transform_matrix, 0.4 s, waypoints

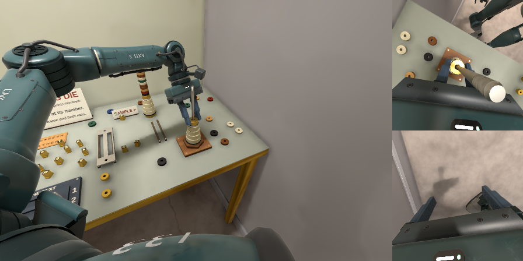R -32 -372 320, -19 -5 -98, -81 58 13, 110. L 501 195 944, -23 -41 -88, -88 48 1, 33. Base. Head 21 42. Camera 107 31 1276, 69 27 -67, 36 -93 0
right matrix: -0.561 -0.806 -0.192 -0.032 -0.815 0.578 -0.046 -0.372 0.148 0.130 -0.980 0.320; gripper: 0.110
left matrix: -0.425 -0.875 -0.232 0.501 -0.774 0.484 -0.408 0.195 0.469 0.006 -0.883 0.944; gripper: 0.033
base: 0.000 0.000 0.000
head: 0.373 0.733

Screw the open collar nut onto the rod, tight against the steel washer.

right matrix: -0.561 -0.806 -0.191 -0.032 -0.815 0.578 -0.046 -0.372 0.147 0.130 -0.981 0.319
left matrix: -0.850 -0.284 -0.444 0.501 -0.248 0.959 -0.138 0.195 0.465 -0.007 -0.885 0.944; gripper: 0.024
head: 0.372 0.731
